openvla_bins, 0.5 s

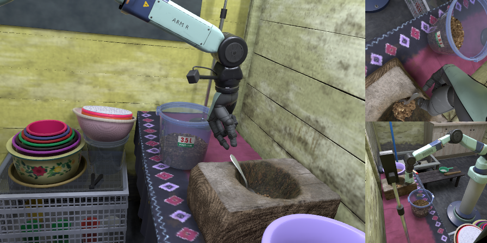R 121 56 770, 34 93 -13, -40 27 88, 7, tips 15 31 125, 16 63 126, 6 43 74, -10 41 66, -22 39 59. Camera 493, 12 -92 -37

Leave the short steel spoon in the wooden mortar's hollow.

128 131 128 118 113 119 20 128 128 128 128 128 128 128 128 128 128 128 128 128 128 128
